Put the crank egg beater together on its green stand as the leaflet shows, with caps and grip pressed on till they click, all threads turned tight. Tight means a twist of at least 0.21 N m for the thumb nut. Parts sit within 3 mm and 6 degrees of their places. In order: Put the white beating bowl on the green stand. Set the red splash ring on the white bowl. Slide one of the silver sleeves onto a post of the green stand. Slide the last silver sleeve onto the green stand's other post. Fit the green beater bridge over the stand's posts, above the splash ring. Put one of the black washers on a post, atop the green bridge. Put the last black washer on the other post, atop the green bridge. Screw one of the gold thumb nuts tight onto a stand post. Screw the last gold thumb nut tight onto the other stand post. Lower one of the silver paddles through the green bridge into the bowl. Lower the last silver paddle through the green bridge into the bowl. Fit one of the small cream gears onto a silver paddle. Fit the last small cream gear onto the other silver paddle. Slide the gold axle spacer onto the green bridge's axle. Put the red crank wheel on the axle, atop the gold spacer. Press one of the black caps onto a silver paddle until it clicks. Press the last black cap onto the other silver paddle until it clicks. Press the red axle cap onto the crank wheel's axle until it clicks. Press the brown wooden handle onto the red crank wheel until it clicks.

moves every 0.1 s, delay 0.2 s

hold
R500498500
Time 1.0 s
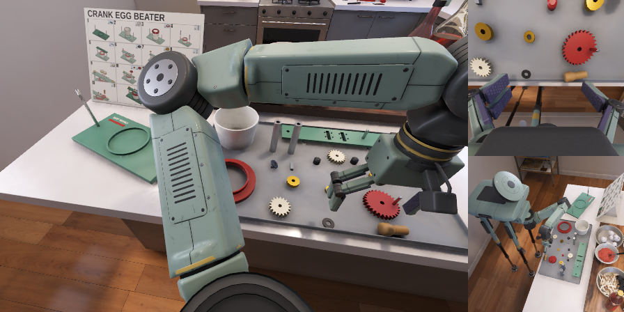C545 R562583301500600500599500486120e478541327 E509546

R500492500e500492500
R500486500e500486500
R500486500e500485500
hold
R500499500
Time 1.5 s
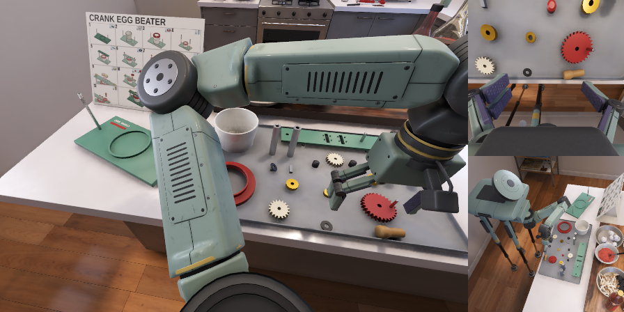C545 R562582301500600500599500486120e478541327 E509546

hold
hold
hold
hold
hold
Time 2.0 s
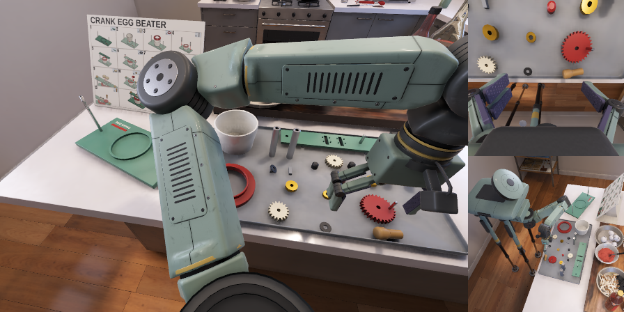C545 R562583301500600500599500486120e478541327 E509546

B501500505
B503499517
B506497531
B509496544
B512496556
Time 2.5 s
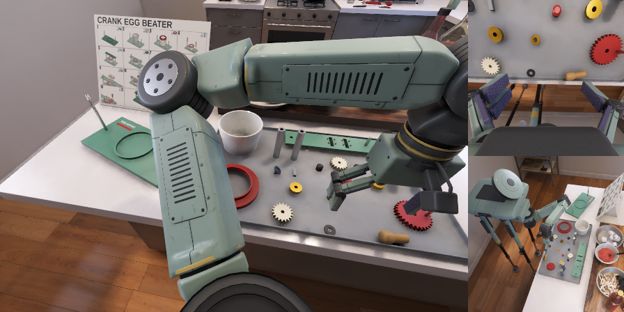C545 R562583301500600500599500486120e478541327 E509546

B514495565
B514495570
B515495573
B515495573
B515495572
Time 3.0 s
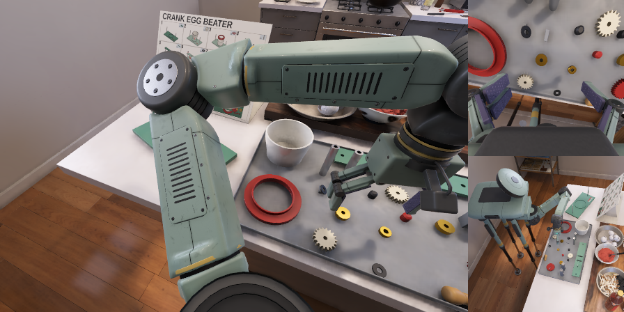C545 R562583301500600500599500486120e478541327 E509546

B513495565
B511496556
B509497547
B507498534
B504498520
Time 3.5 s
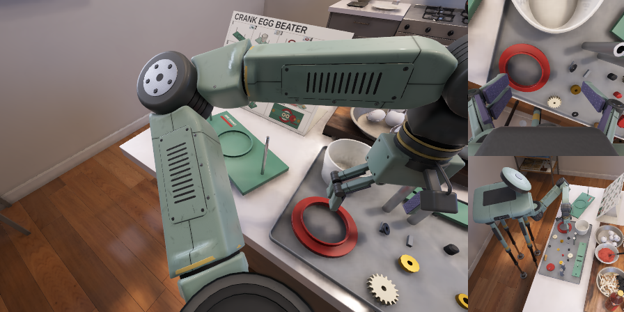C545 R562583301500600500599500486120e478541327 E509546

hold
hold
hold
hold
hold
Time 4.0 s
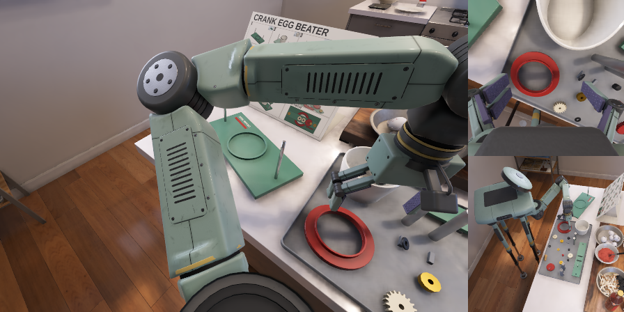C545 R562583301500600500599500486120e478541327 E509546

E487501
E460504
E426507
E394510
E374512
E369512
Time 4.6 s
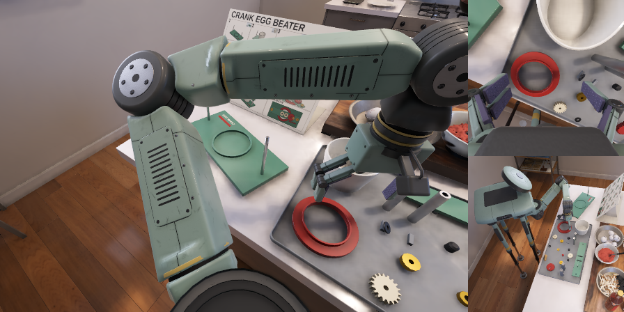C546 R549582311500600500600500504120e461540321 E498547

E381511
E408509
E443506
hold
hold
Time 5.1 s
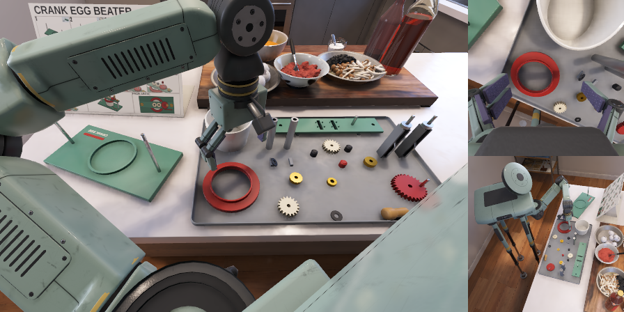C550 R494581325500600500579500561120e417539283 E463550

hold
hold
hold
hold
R500492502500501500500
R501484505500503500460
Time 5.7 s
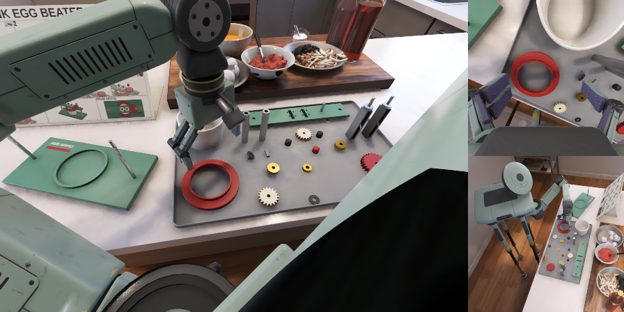C550 R488581324500600500576500565120e414539277 E460550

R503483516500508502460
R504488527499513503460
R505492535499516504460
R505495535499516504460
R505496536499517504460
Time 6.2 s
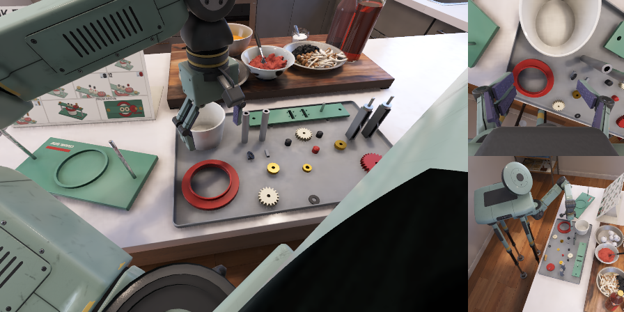C550 R490574334497600499586503552099e419537287 E460550

R505498536499517504460
R505501535499517504460
R505504532499516504462
R504504525499512503500
R502504517500508502500
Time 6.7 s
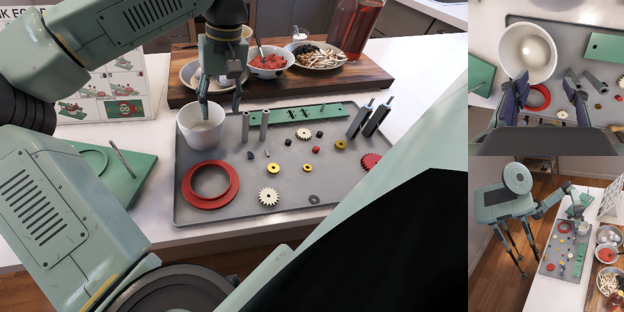C550 R492574352490599497597511524053e430539302 E460550

R501502508
hold
R500500500
hold
R500501500
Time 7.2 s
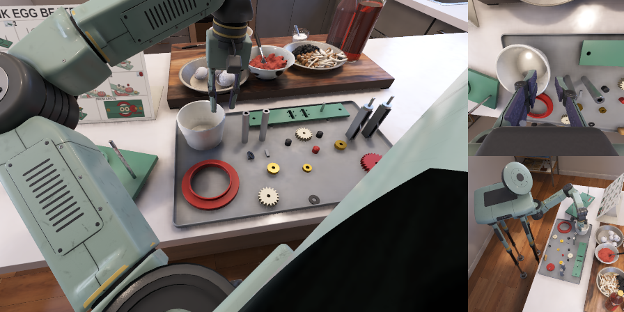C550 R493575357488599498598512517034e432539305 E460550

R500506500
R499512500
R499519500
R500522500
R500520500
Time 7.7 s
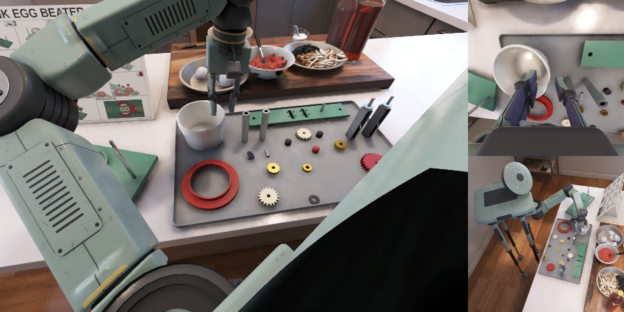C550 R493579357488599498598512517034e431542305 E460550

R500514500
R499508500
R500504500
hold
hold
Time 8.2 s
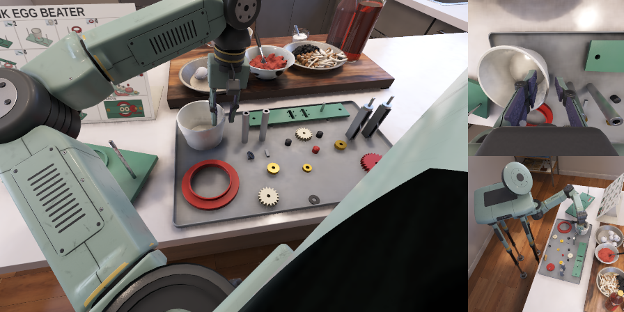C550 R493586357488599498598512517034e430545305 E460550

R500500500500500500466
hold
hold
hold
hold
hold
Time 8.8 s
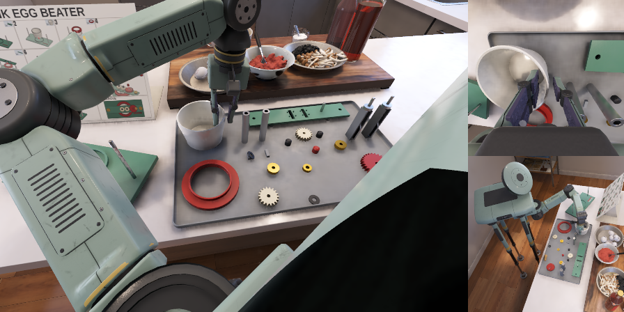C550 R493586357488599498598512517018e430545305 E460550

hold
hold
hold
hold
R498490499
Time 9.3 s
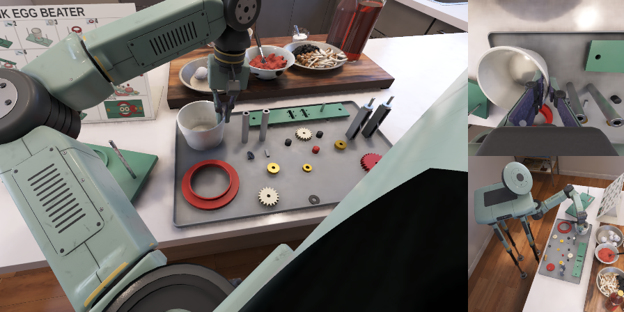C550 R493586357488599498598512517008e430545305 E460550

R493481498
R477479491500499500500
R461483484500497501500
R450489481500496500500e472490458
R447494480499496501500e474487453
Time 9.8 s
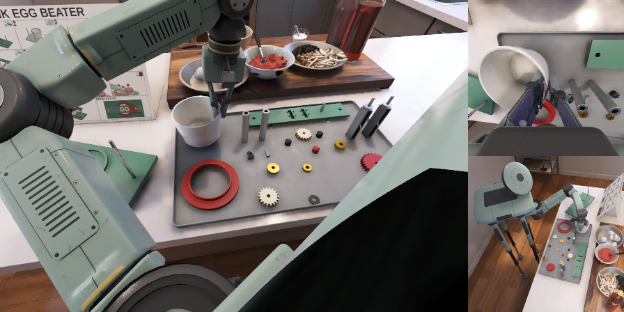C550 R486580354488599498598512518008e424543298 E460550

R446496479499496501500e475493453
R448496480499496501500
R447496480499496501500e480504459
R446497479499496501500e486494453
R446496479500496501500e489493453
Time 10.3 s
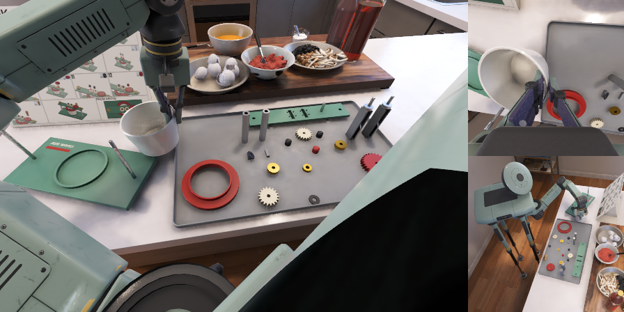C550 R459577343489599497596511525008e411542274 E460550

R447496479500496501500e490500459
R449496481499497501500
R451497482499497501500e496500467
R461497485499497501500e502489470
R473497489e503490479
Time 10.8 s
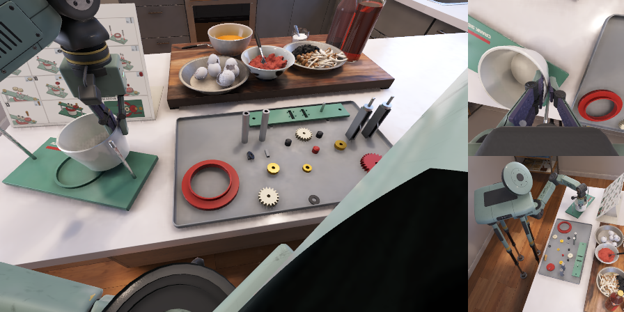C550 R431576333489599496594511531008e407542252 E460550

R488497495500499502500
R496499499
hold
hold
R501504500499500503500
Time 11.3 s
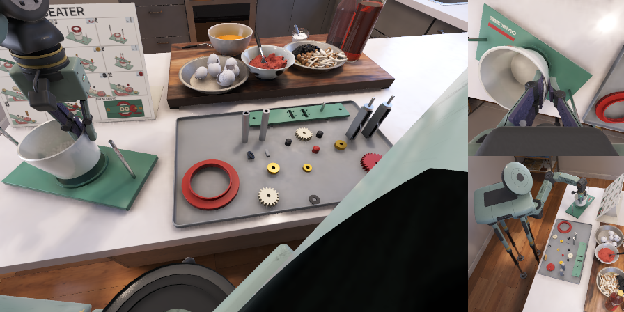C550 R421575329489599496593512533008e407539247 E460550

R502509500499500504500
R502511500499500504500
R501509500499500503500
R501507500
R500506500
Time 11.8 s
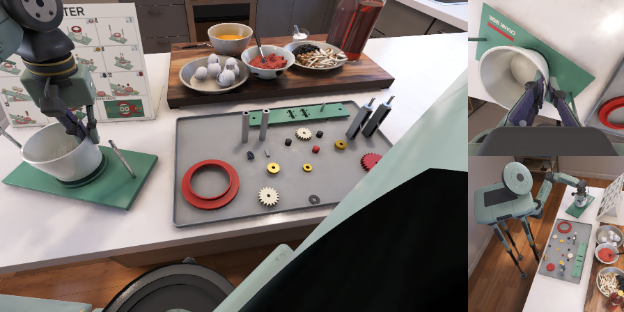C550 R422579329484599495593516533008e407540247 E460550

R500506500
R500506500
hold
hold
R500502500500500500525
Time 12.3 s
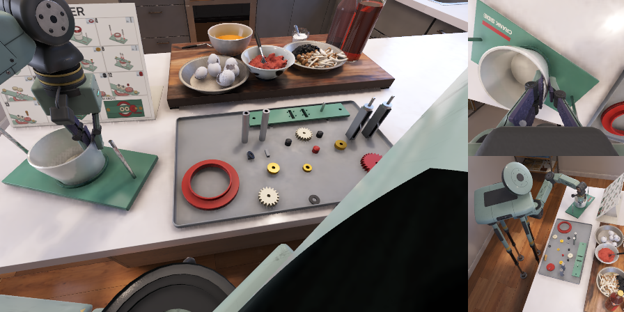C550 R422583329484599495593517533008e407541247 E460550

hold
hold
hold
hold
hold
hold
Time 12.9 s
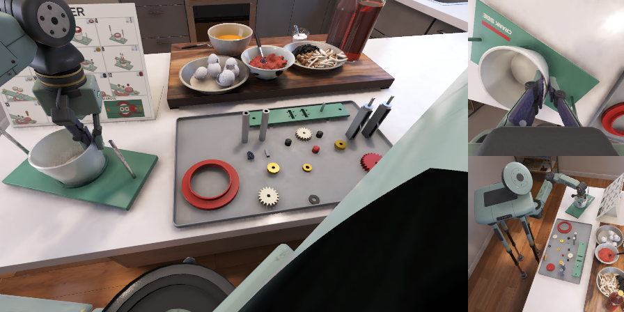C550 R422583329484599495593517533013e406541247 E460550

hold
hold
hold
R500498500
R500490500
R501481499
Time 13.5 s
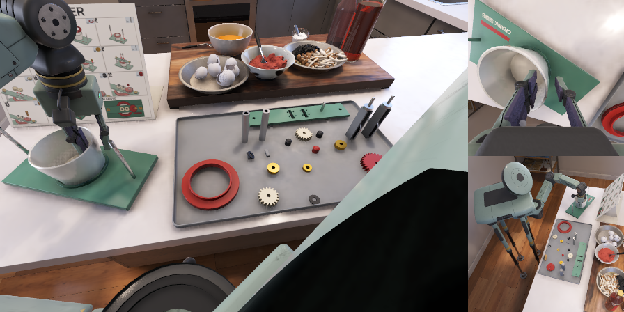C550 R422583329484599495593517533034e406541247 E460550

R509469498501498499500
R518462496501496499540
R531464493502493498540
R542472491502490498540
R548481490502489497540e512478500
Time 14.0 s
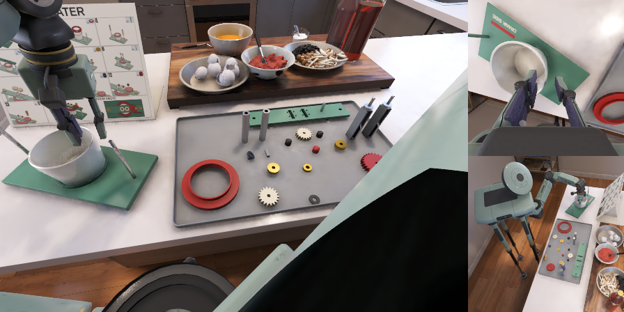C550 R427569327485599495592516537037e410534248 E460550

R551488489502488496540e512479499
R551500489502488496540e505493504
R551512489502488496540e498504510
R547523490502489496539e493513515
R545529490502489496500e493514517
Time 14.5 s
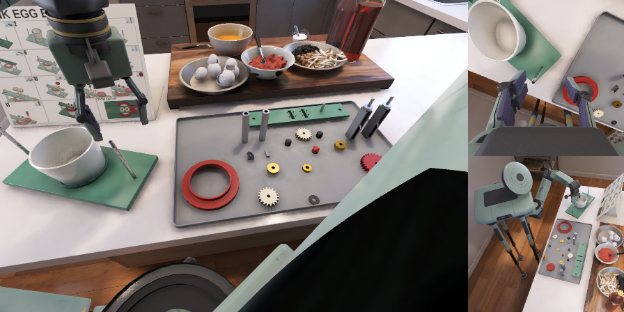C550 R452563322490599497583510555079e414527250 E460550

R543532491501490496500e492518521
R542534491501491496500e494517523
R540535491501491496500e495519526
R538532491501491496500e496517526
R529525494501493496500e499512521
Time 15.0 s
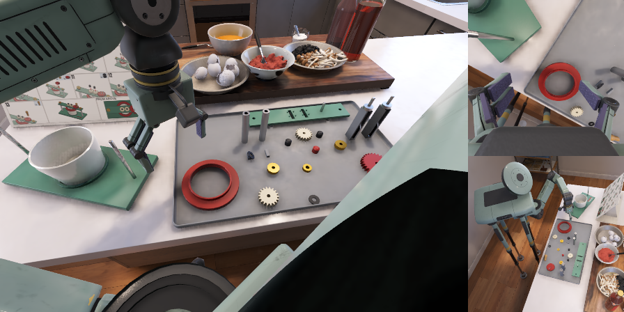C550 R475579318496600499571504570114e411535261 E460550

R520517496500496497500e499511516
R510509498e499509510
Re499506505
hold
hold
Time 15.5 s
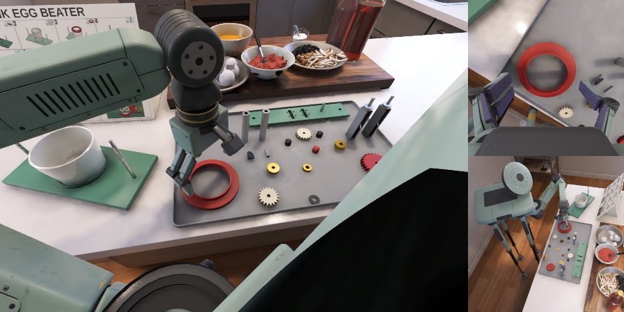C550 R487588315500600500565500576114e411539268 E460550

R500510500
R501519500
R501523500
R500520500
R500513500
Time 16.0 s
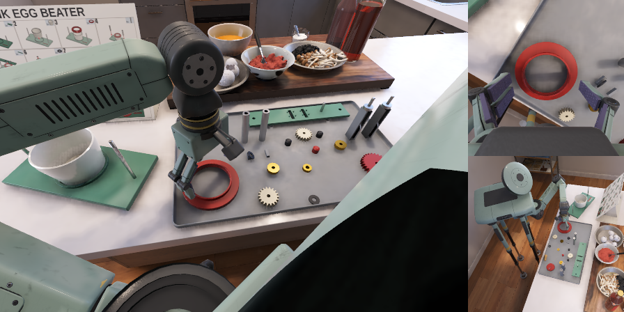C550 R487594315500600499565500576114e410542269 E460550

R500506500
hold
hold
R500500500501500500460
R500500500500500500460
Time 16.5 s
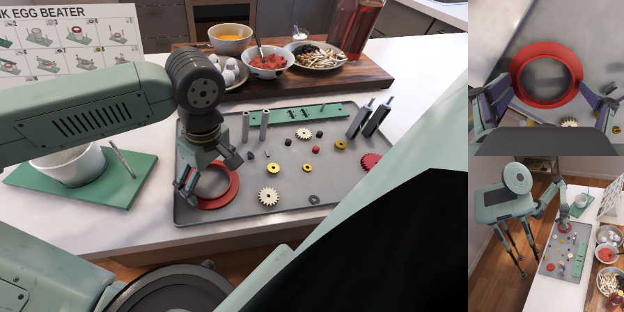C550 R487598315500600500565500576114e409543270 E460550

R500500500500500500460
R500500500500500500460
R500500500500500500460
R500500500500500500490
R500500500500500500490
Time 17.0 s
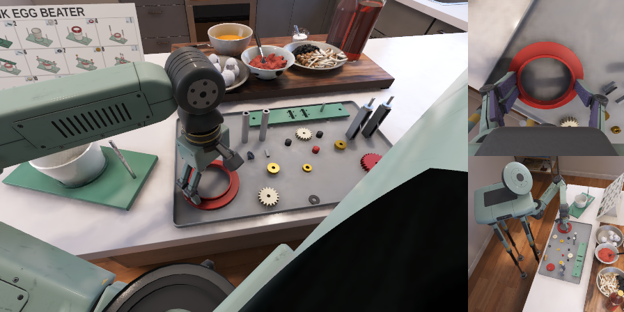C550 R487598315500600500565500576098e409543269 E460550

R500500500500500500490
hold
hold
R499489500
R497477500
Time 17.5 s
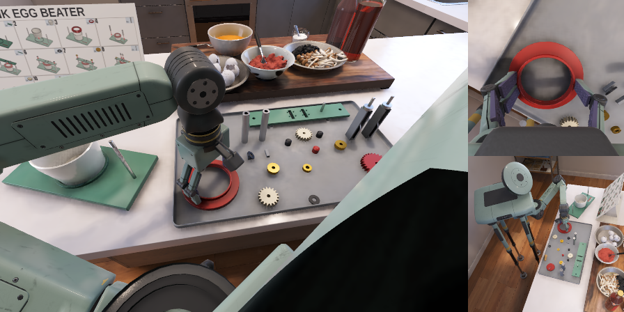C550 R487598315500600500565500576097e409543269 E460550

R490463501
R481455503
R473451505
R469452505
R465453506
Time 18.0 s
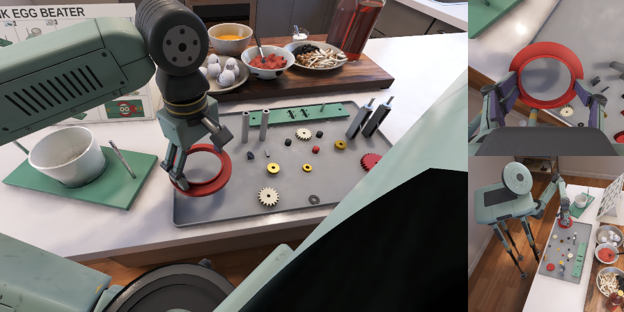C550 R480579316501600500565499576097e409540264 E460550

R462456506e501493486
R455465507e499495483
R450476508e500492476
R445488509e499495475
R442496509e500495474
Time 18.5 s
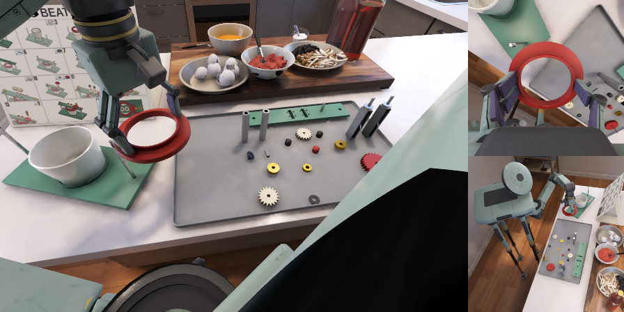C550 R458559319501600500565499576097e409538255 E460550

R441500509e500498478
R441501509e503494480
R442506509e501498487
R442511509
R445519509
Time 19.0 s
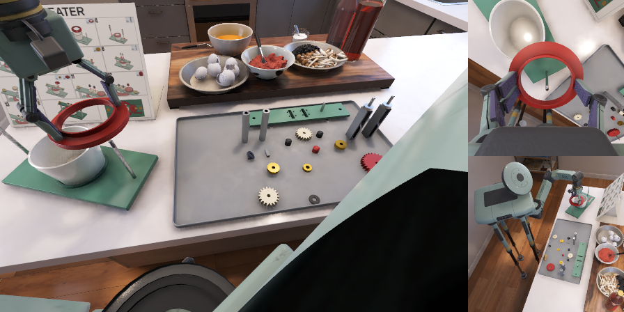C550 R428559324501600500565500576097e409536245 E460550

R451523508e498504494
R462521506e501498493
R473515503
R487509502
hold
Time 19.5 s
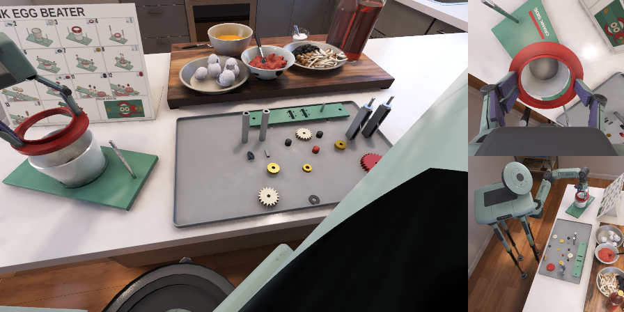C550 R406568327501600500565500576097e407540243 E460550

hold
hold
R504504496
R509508493
R510510492
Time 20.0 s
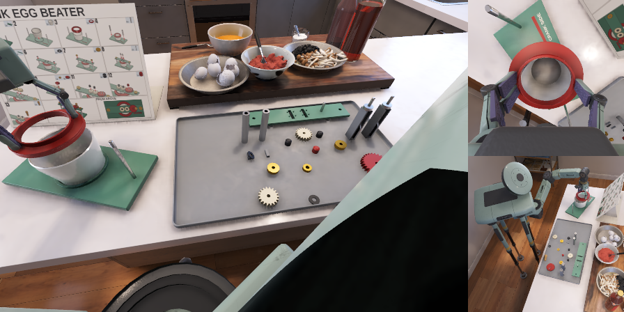C550 R405570326500600500565500576097e407540242 E460550

R509510494500500500500
R505509496
R502508498
R500508500
R500508501
